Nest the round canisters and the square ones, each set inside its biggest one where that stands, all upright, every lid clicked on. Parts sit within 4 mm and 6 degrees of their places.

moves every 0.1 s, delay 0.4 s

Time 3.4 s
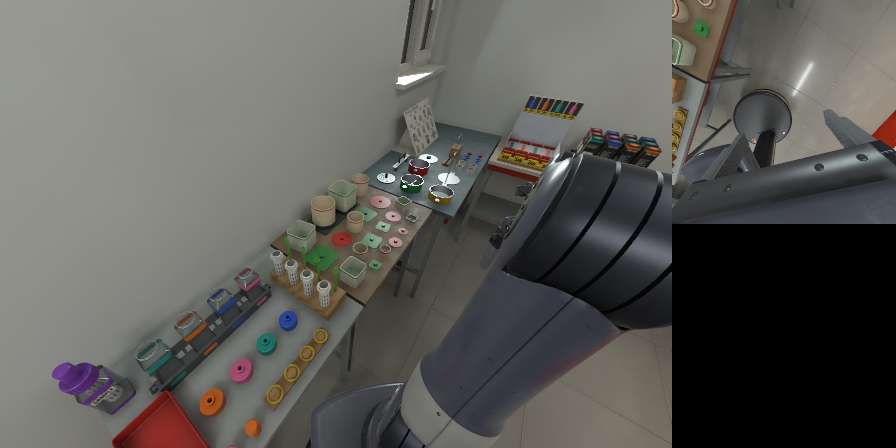C542 R600612339501600500599499517110e546531279

hold
B501498501
B503494504
B505488509
B508482513
B512475517
B515470521
B516465524
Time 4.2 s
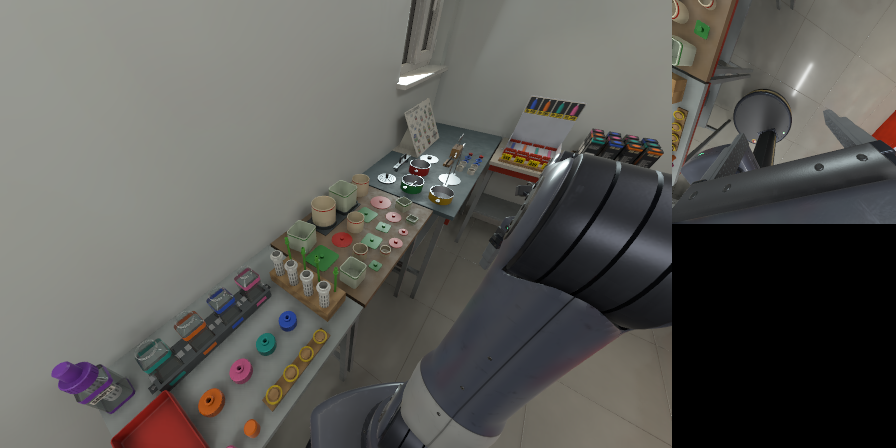C542 R600612340501600500599499517110e546531279

B518461528
B521456531
B524451534
B527447537
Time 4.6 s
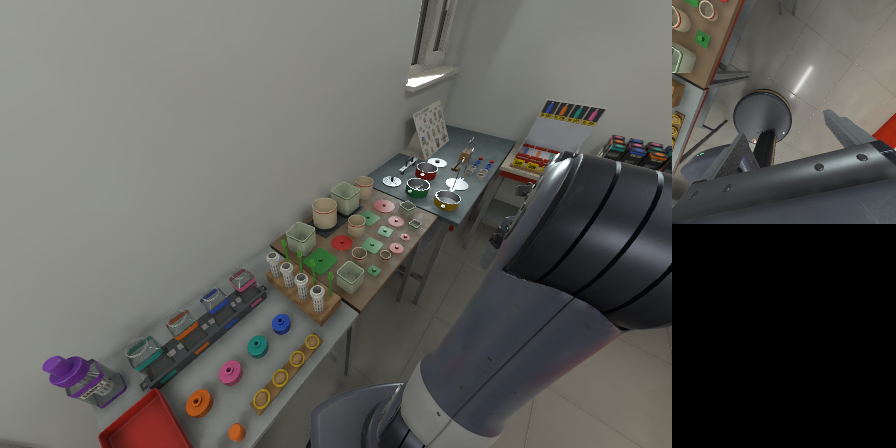C542 R600612339501600500599499517110e546531279

B528444540
B529441542
B530439543
B531438544
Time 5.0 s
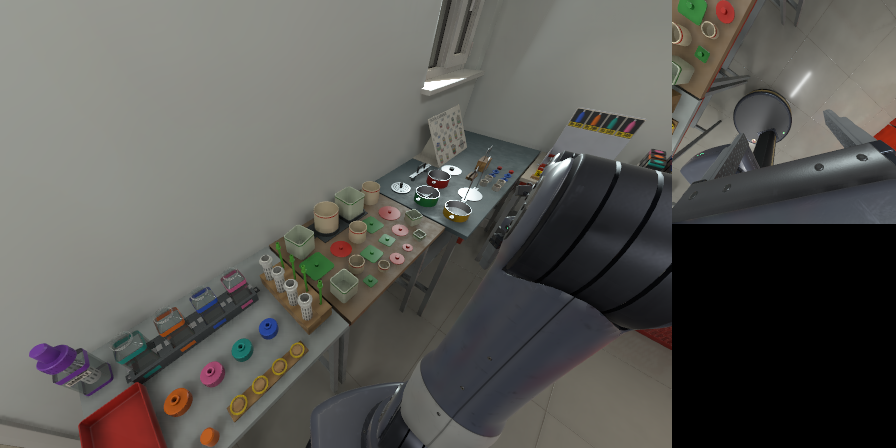C542 R600612340501600500599499517110e546531279

B532436546
B532436546
B532437545
B533436546
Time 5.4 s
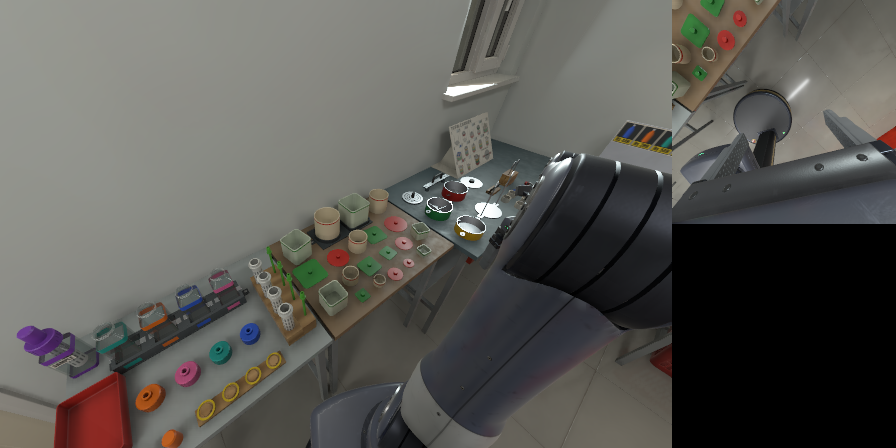C542 R600612340501600500599499517110e546531279

B531438544
B530439544
B529441542
B528443540
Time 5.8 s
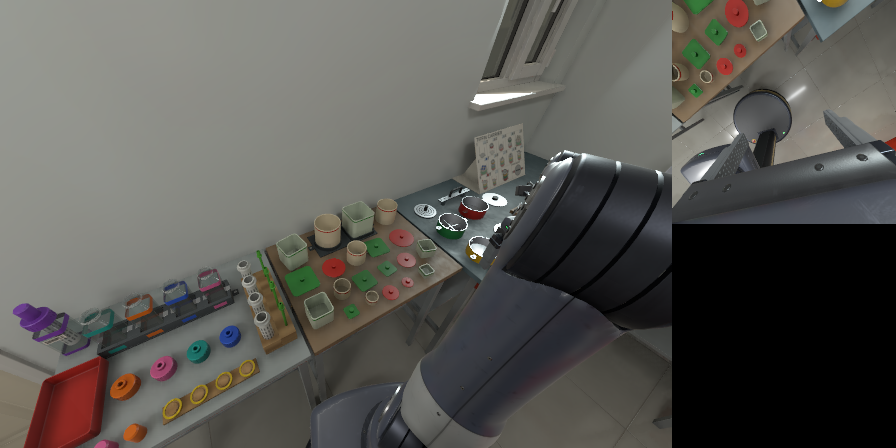C542 R600613339501600500599499517110e546531279

B527446538
B525450536
B522454533
B520459529
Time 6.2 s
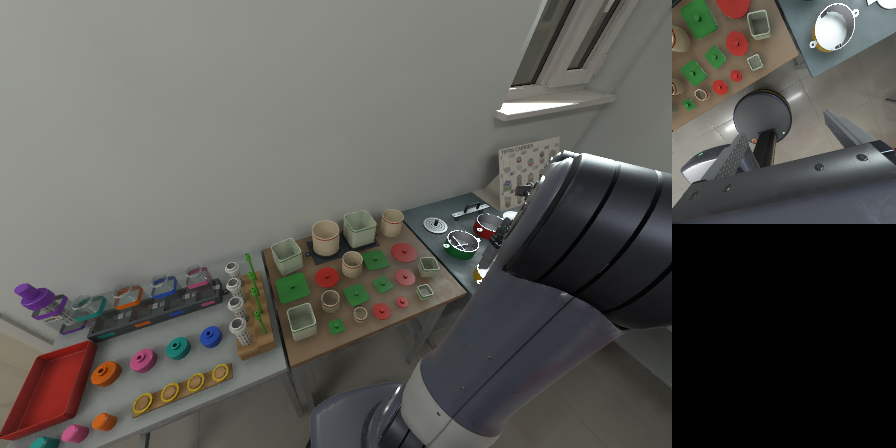C542 R600612339501600500599499517110e546531279

B517464525
B515468522
B512473519
B510479515
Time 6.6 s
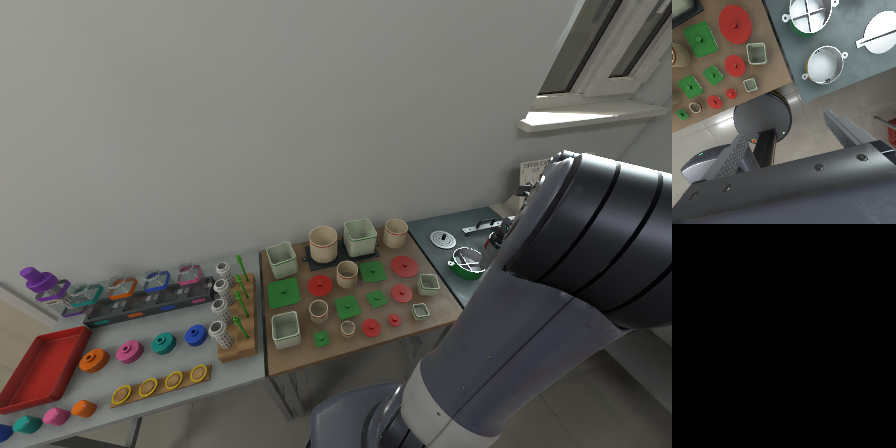C542 R600613339500600500599500517110e546531279

B507485510
B504492505
hold
hold
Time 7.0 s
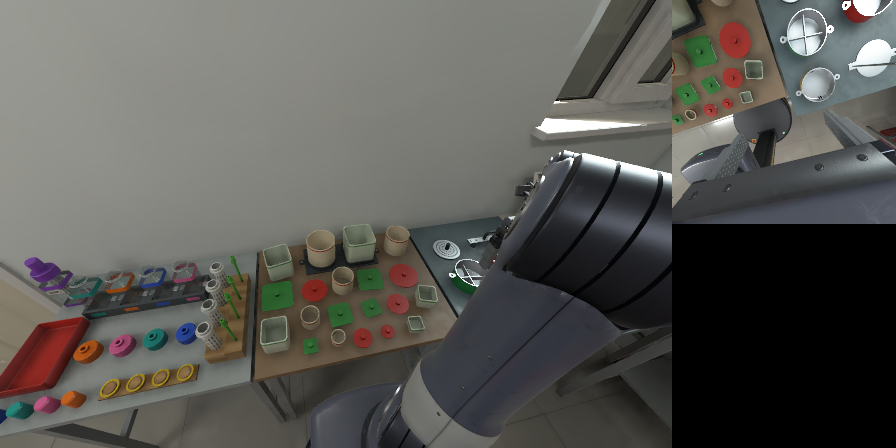C542 R600613339501600500599500517110e546531279

hold
hold
R495505499500500500460
R488512498500500500460
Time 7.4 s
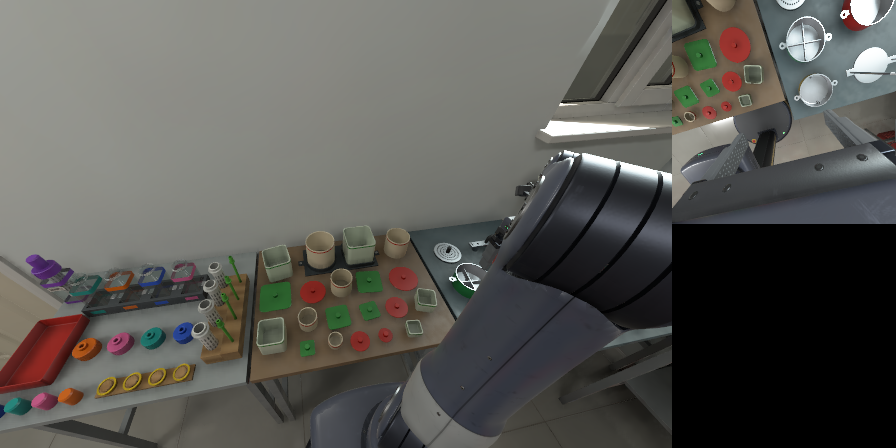C542 R600612339501600500599499517110e546531279

R479522497500500500460
R472531496500500500460
R468536495500500500460
R466537494500500500460
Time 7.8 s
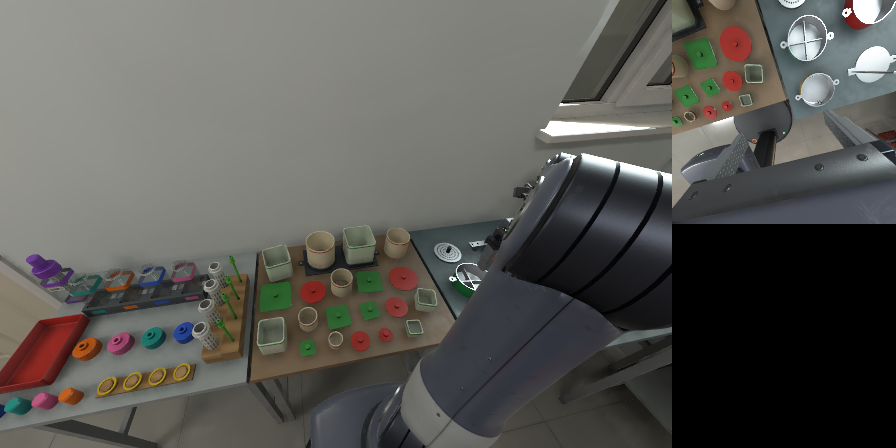C542 R597615339501600500599499517100e545531278

R465537494500499500460
R465537494500499500466
R466537495
R467537495
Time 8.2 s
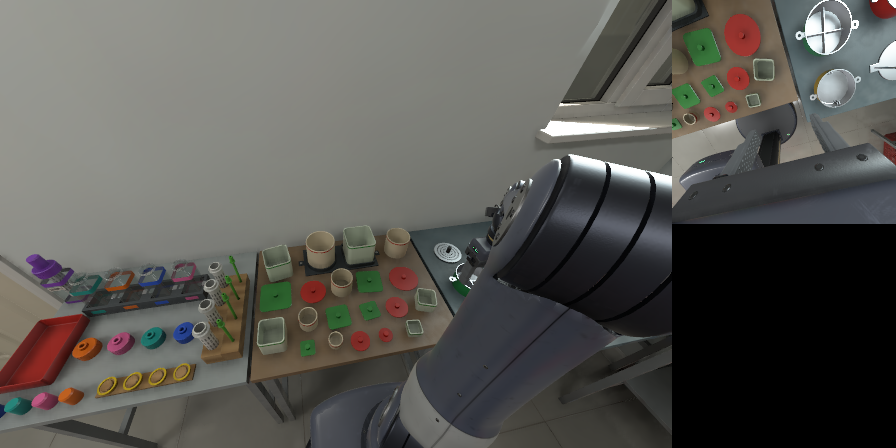C542 R584630337501600499599499517064e542530277

R466537494
R466537494
R466537495
R467537495
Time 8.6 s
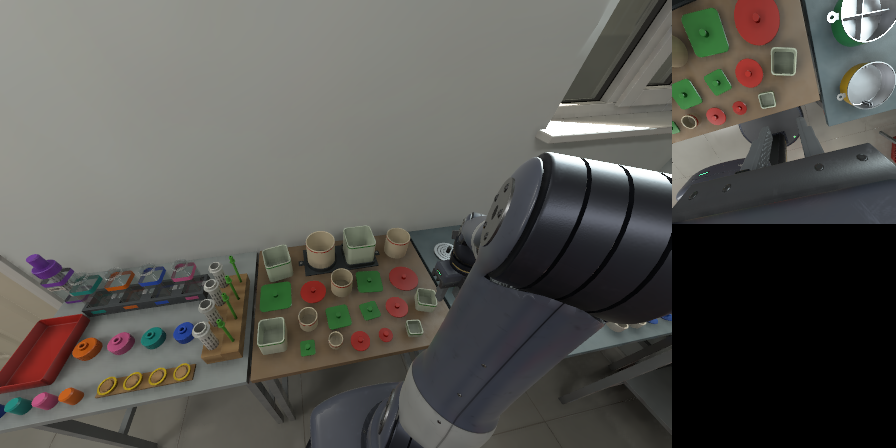C542 R569647335501600499598499518030e541531280

R466537494
R467537494
R470534495
R475530496
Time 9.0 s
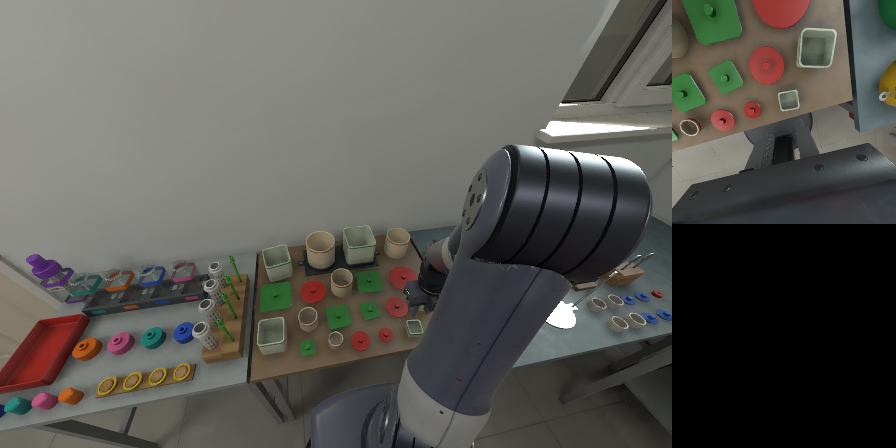C542 R554664333501600499598499518030e541533291

R484522497
R492514499
R497507500
hold
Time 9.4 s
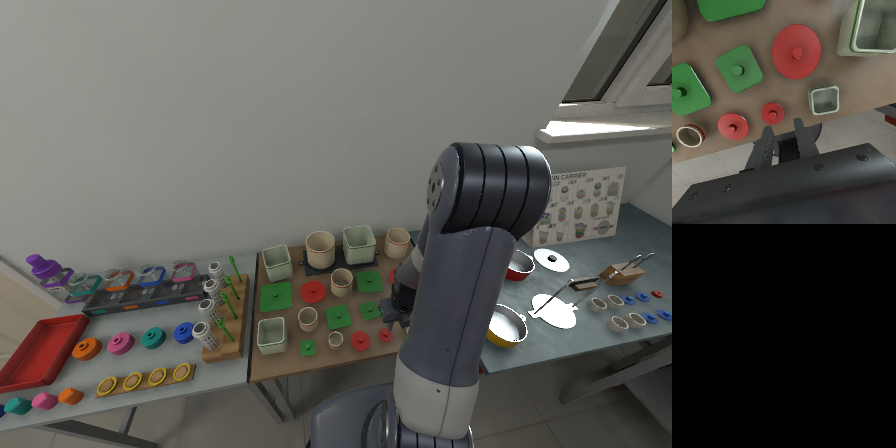C542 R541679331501600500598499518030e538540307

hold
R500499499
R500501500
R500508502500499500500
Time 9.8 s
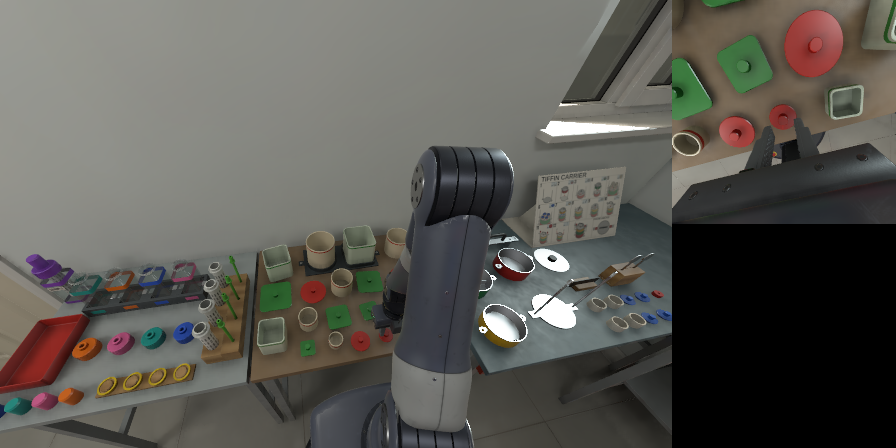C542 R538683331501600500598499518030e537543312

R500515503
R500515502
R500511500
R500505500
hold
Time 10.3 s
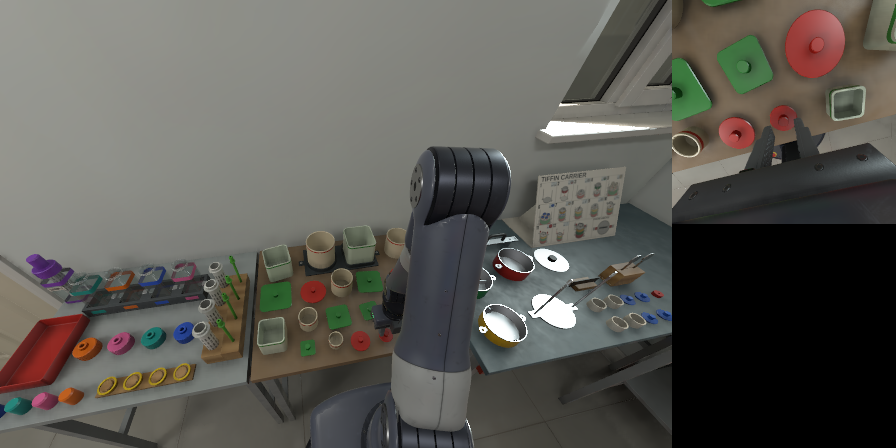C542 R538686331501600500598499519030e537545316

hold
hold
hold
R501500499500500500476
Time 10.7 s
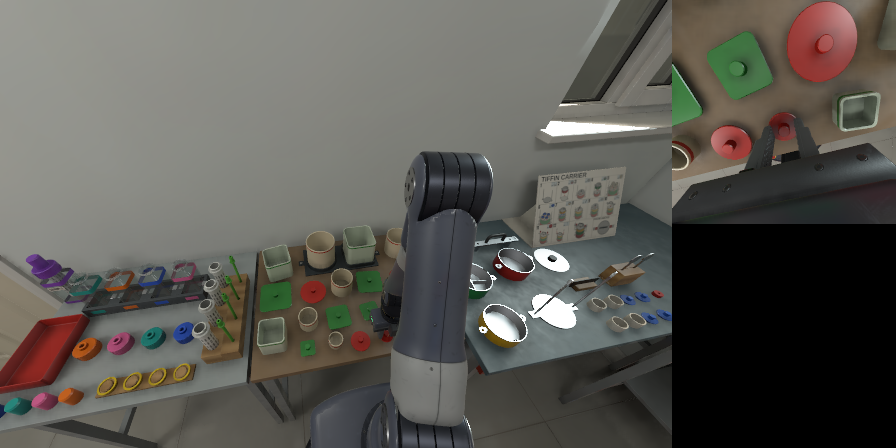C542 R538690332501600500598499519030e537548319

hold
hold
hold
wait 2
R500495500
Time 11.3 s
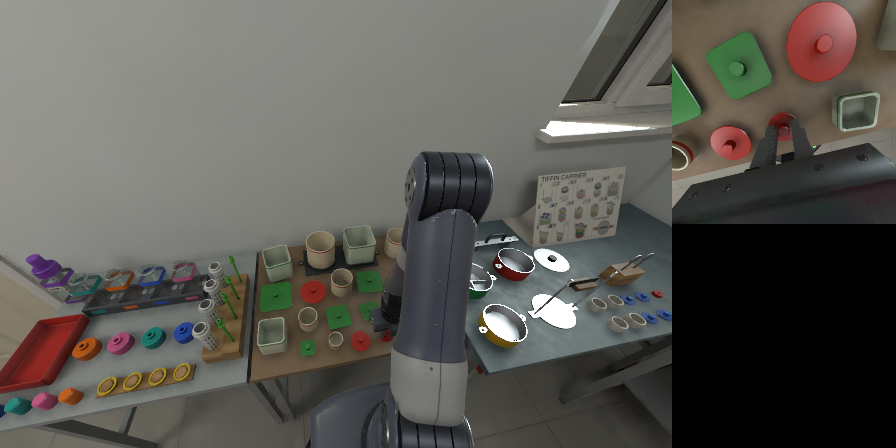C542 R538690331501600500598499519015e537548319

R499488500
R494477499
R486466498
R474466496500501500500
R461476494500502501500
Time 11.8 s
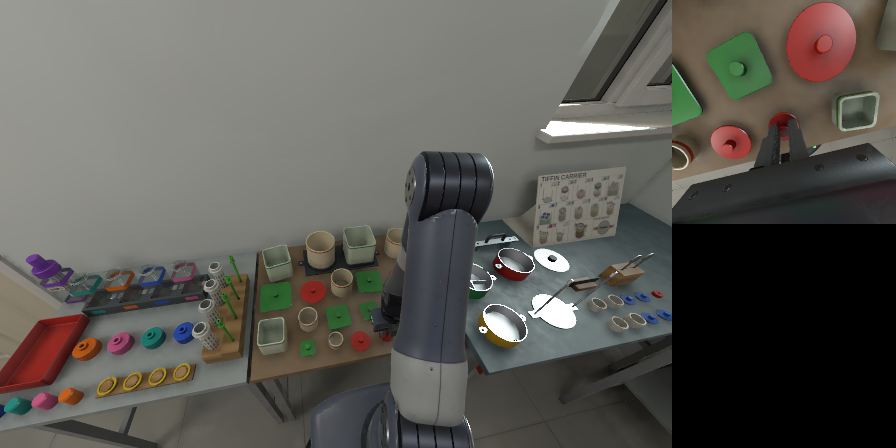C542 R538688332501600500598499519014e537546316

R453489494
R450500494500502501500
R451506494
R455508494500502501500
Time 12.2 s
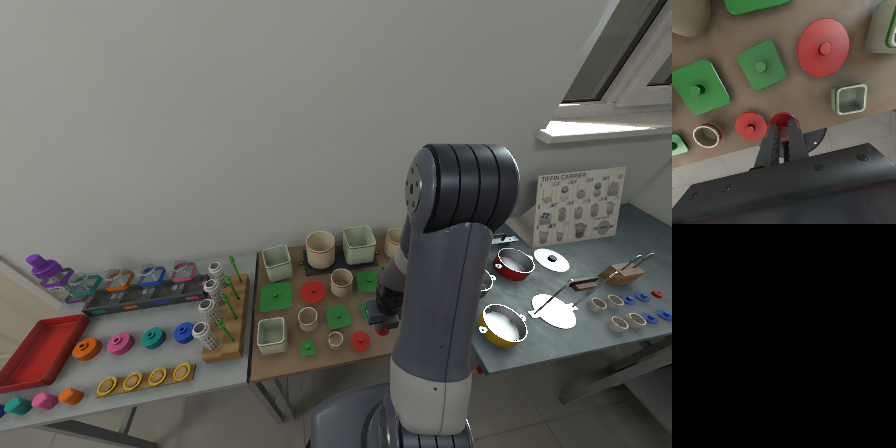C542 R529675331501600500598499518014e529537301

R465508496
R478509497
R489507498
hold
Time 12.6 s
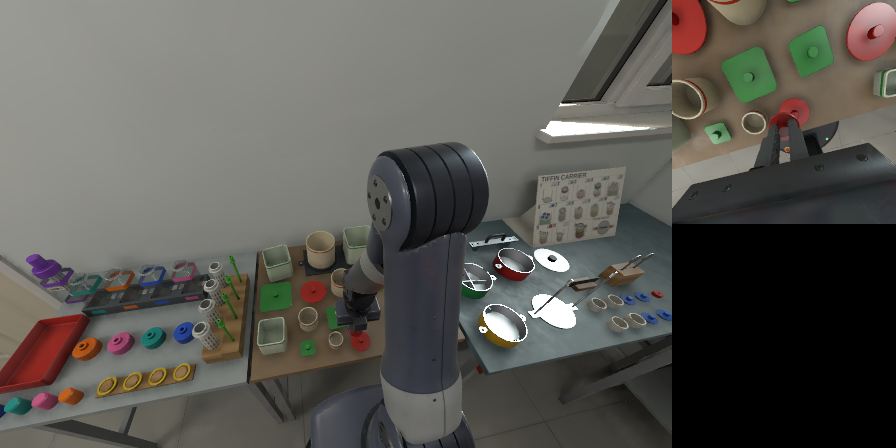C542 R508675328501600500599499516014e517538300

R500501500
hold
R501500500
hold
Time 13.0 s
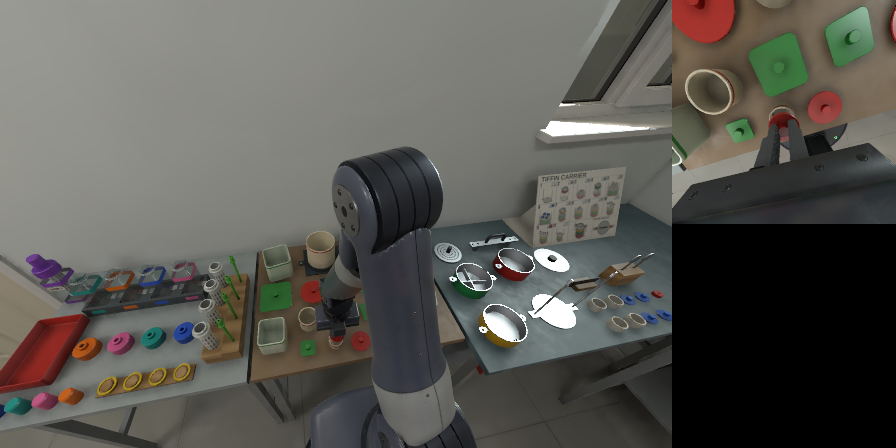C542 R499678326500600500599500515014e513540302

hold
R501499500
hold
R501499500
hold
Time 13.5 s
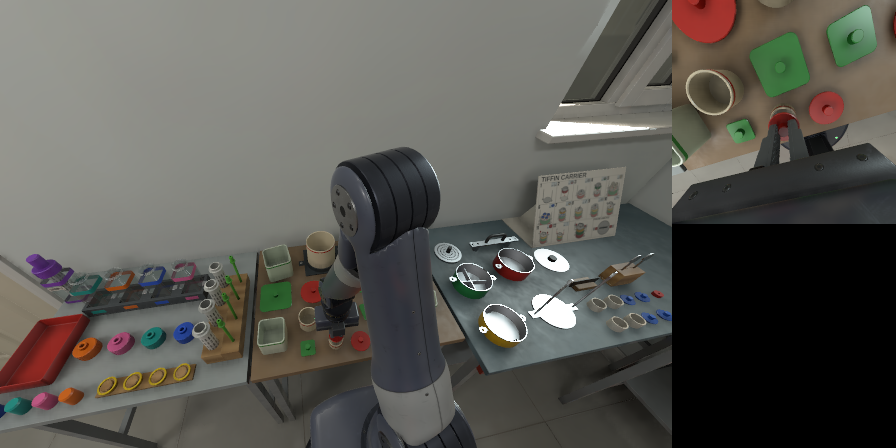C542 R500678327500600500599500515014e512540303

hold
R501506499
R500512498
R500512498
R500509499
R501507500500498500500
R501506500500496500500
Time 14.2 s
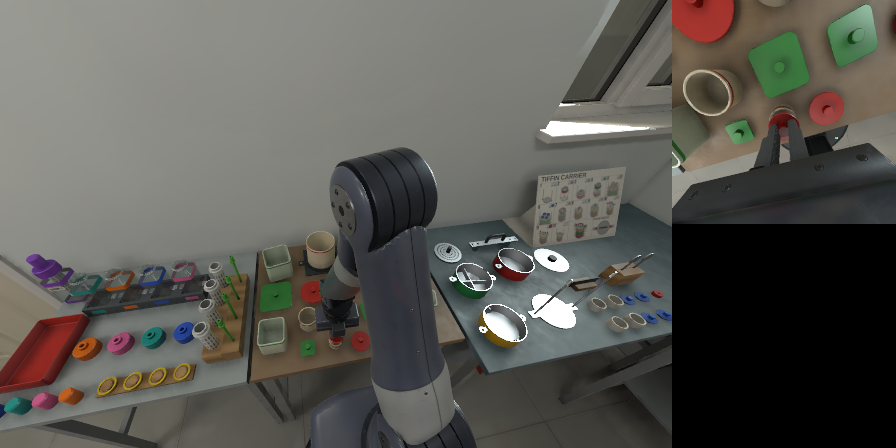C542 R500681326500600500599500515014e511542305

R501505500500494500500
R500506500500492500500
R500509500
R501511500500498500500
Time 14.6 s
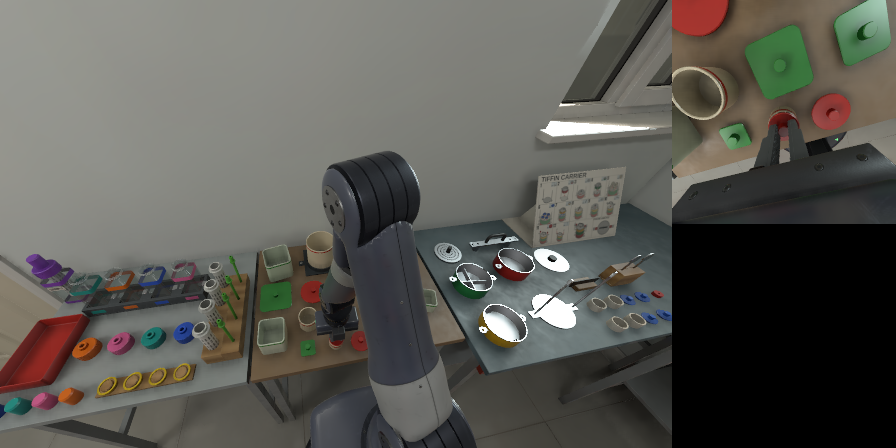C542 R500685326500600500598500518014e509544308

hold
hold
R501503500
R500495500
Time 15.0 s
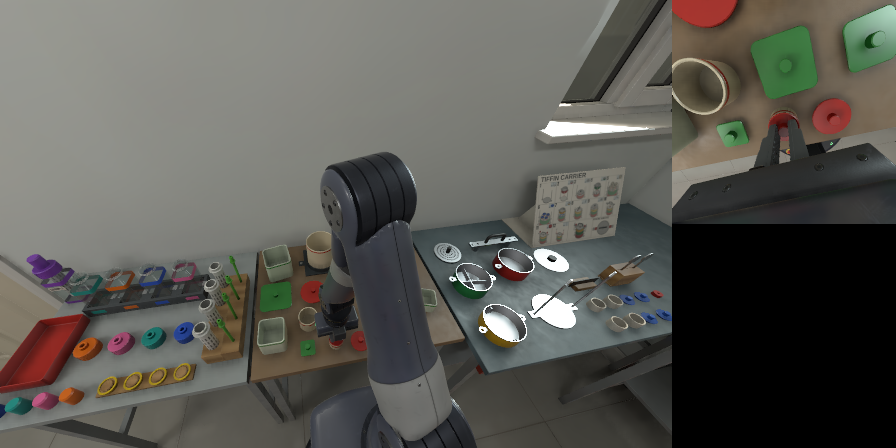C542 R499685327500600500597500524015e509545310

R499479501
R496464502
R488461507
R479466514
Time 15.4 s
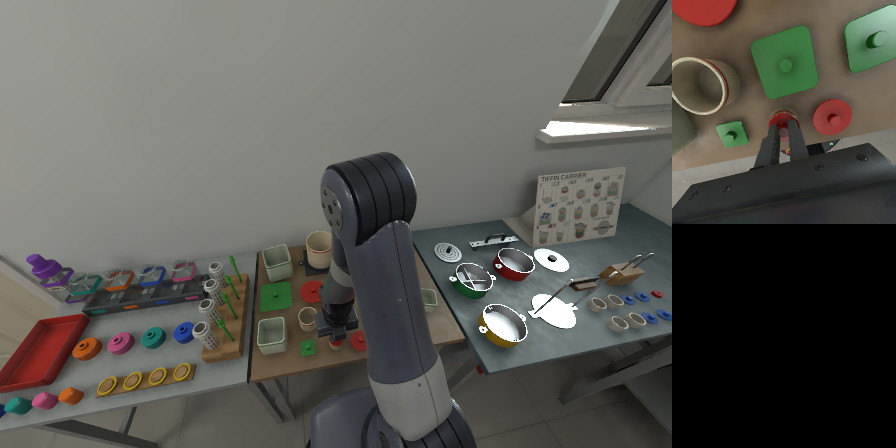C542 R499684326500600500597500525014e509544308

R470479521
R466493524
R467501523
R473504519
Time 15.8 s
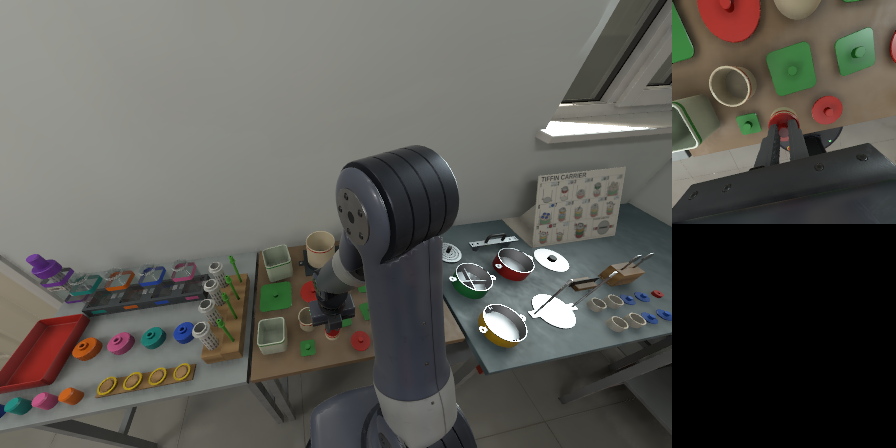C542 R494669330500600500597500525014e514536295

R481506513
R490506507
R497504503
hold
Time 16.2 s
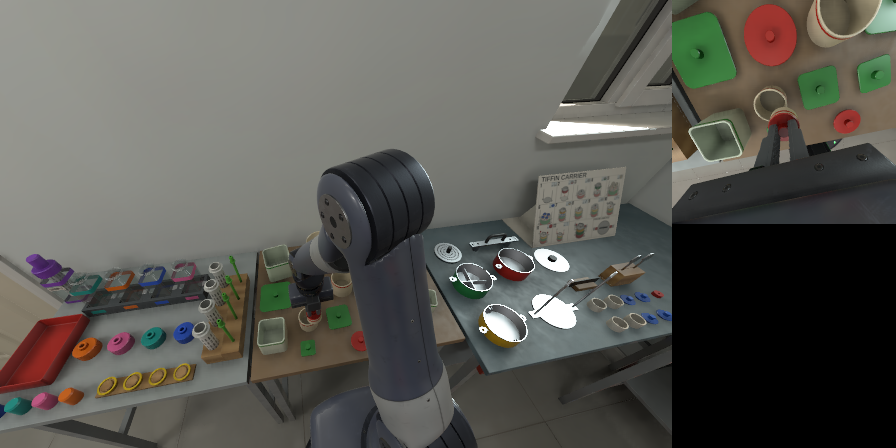C542 R480668339501600500597499525014e508540300

hold
hold
R501504499500500500505
R502510500
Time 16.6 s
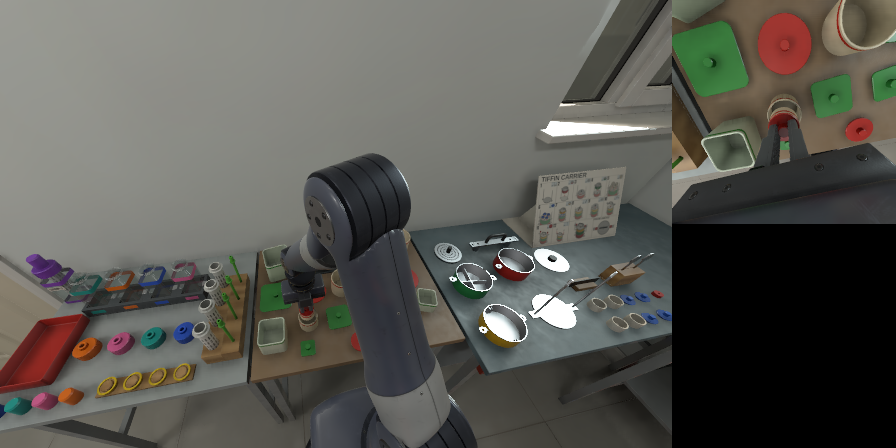C542 R477670341500600500597500525014e505542302

R502518500
R501524500
R501522499
R501517499
R501511500
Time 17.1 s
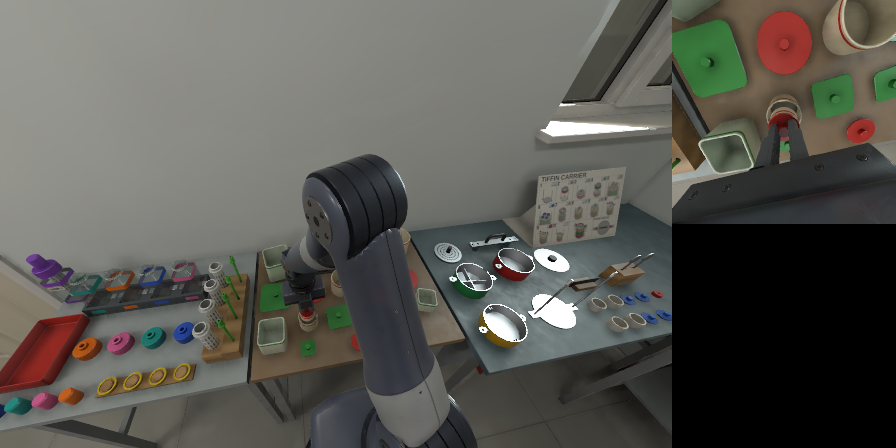C542 R477673342500600500597500525014e503544305

R501507500
hold
hold
hold
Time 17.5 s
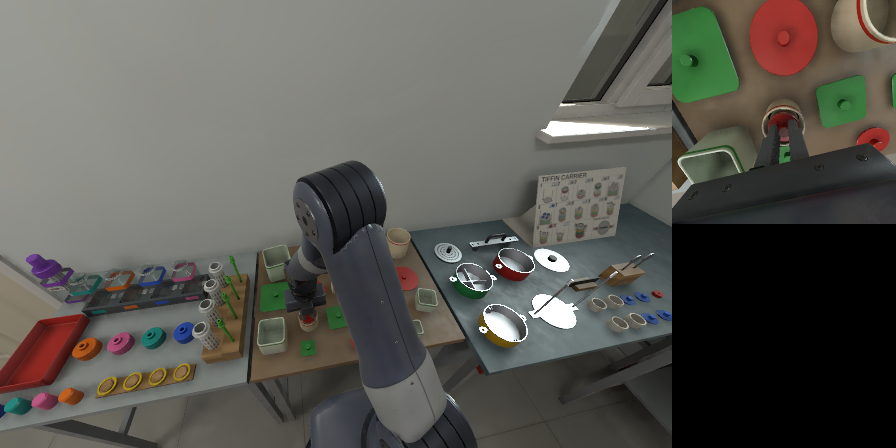C542 R477682341500600500597500525015e500549310

R501500499500500501510
hold
R501499500500500500500
hold
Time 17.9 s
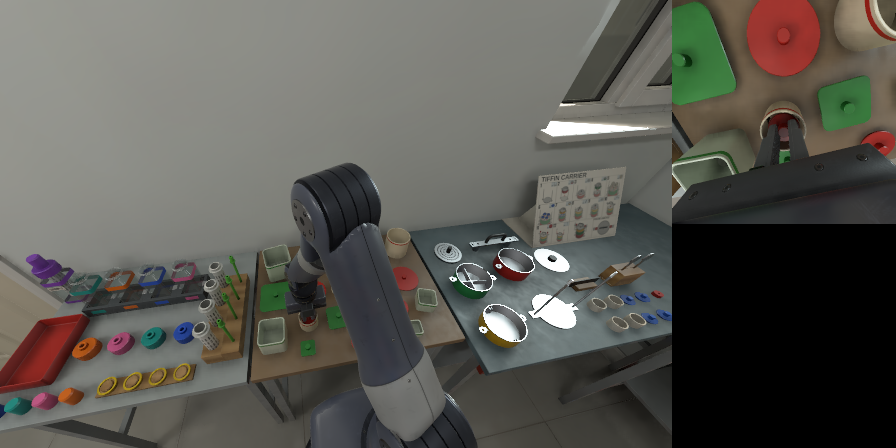C542 R477683341500600500597500525015e500549311

hold
hold
R500492499
R501482499
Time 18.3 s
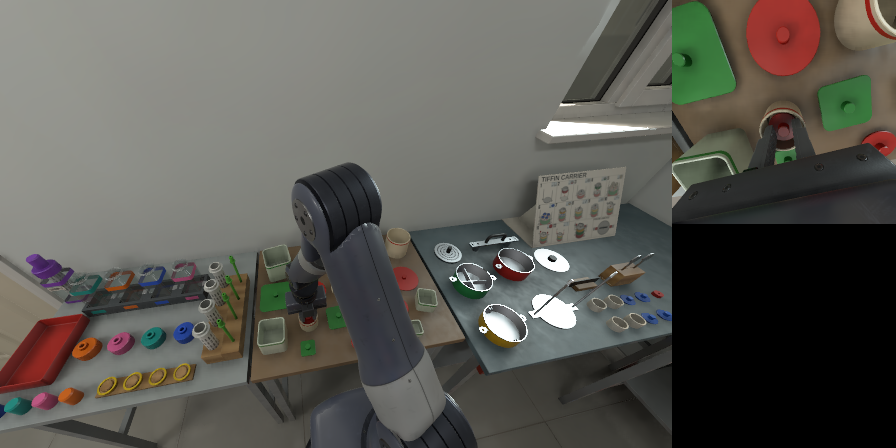C542 R477683341500600500597500524025e500549311

R503469499
R508462497
R523474491500501500500
R538493486500502500500
R545508484500502500500
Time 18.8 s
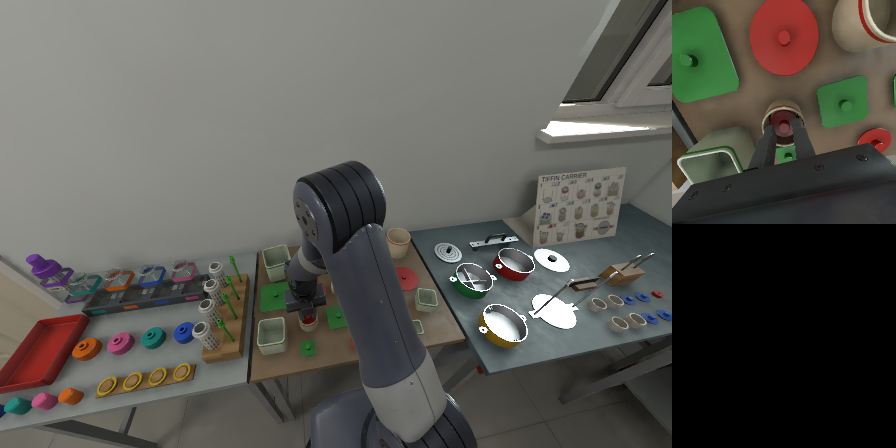C542 R478678341500600500597500525025e503545306

R547515483500502500500
R546518484
R545519484500502499500
R541518485
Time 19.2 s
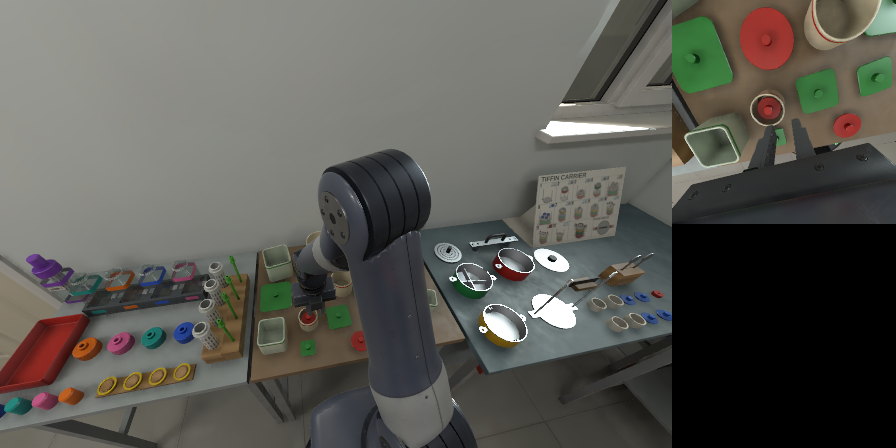C542 R489670337500600500597500523025e513539300

R536516486500501499500
R525513490500501500500
R514510495
R506506498
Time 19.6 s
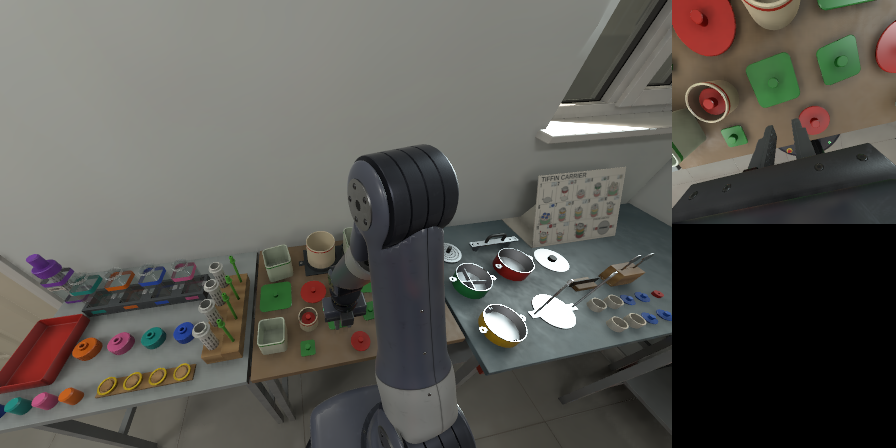C542 R509678330500600500598500520025e519540306

hold
hold
hold
hold
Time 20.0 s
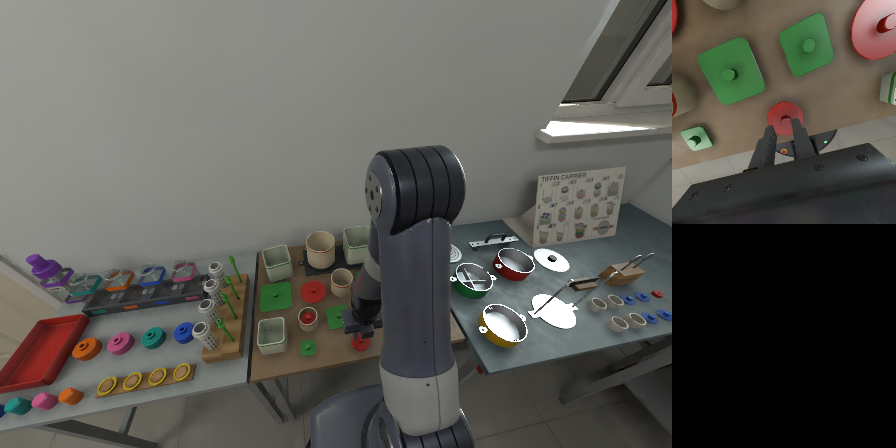C542 R518684327499600500598501519025e522543311

hold
R500500500
hold
R500500500
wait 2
R500507500
R500514500
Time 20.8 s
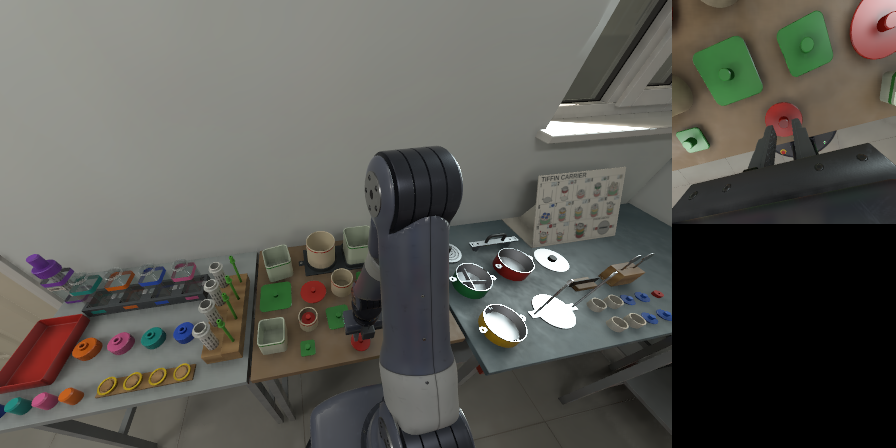C542 R518684327500600500598500519025e522543311

R500514500
R501510499
R501505499
hold
R500500500
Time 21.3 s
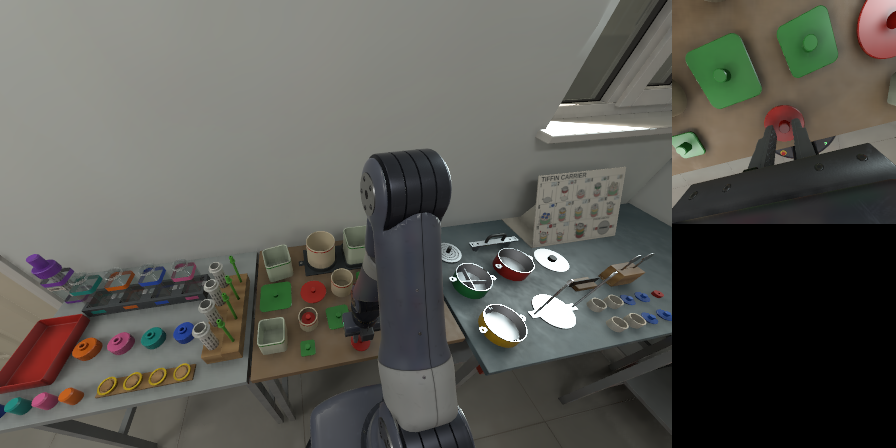C542 R518689327500600500598500519025e521546316

hold
R500500499500500499482
hold
hold
hold
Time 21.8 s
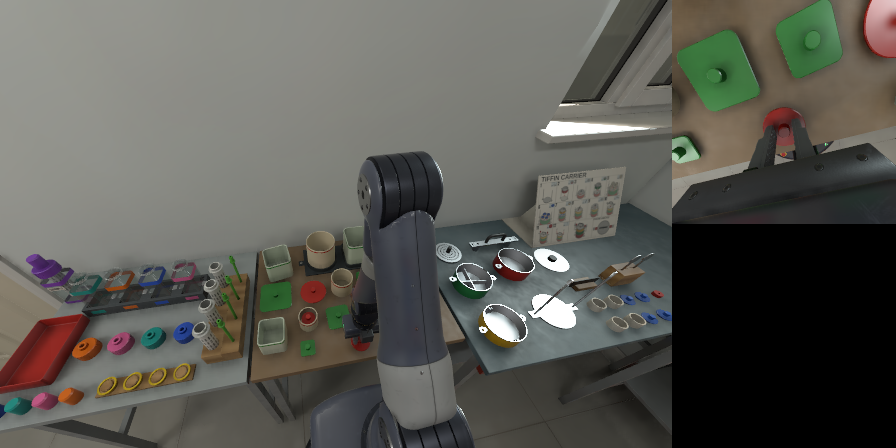C542 R518690327500600500598500519025e521548318

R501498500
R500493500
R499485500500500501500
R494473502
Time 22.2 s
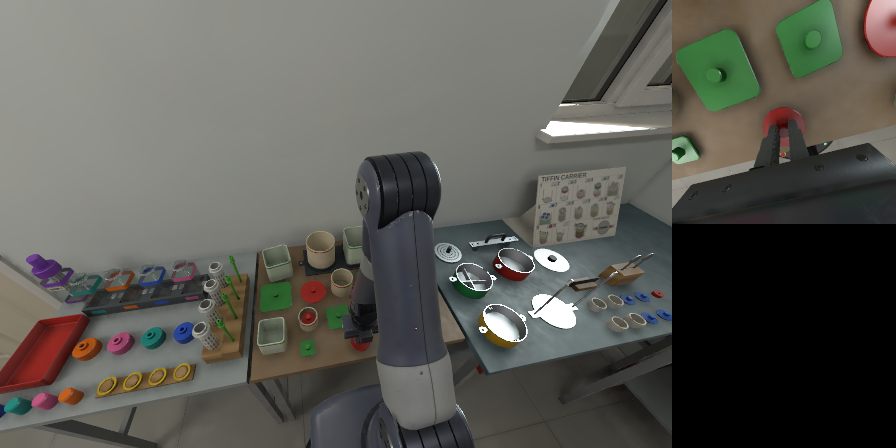C542 R518690327501600500598499519014e520548318

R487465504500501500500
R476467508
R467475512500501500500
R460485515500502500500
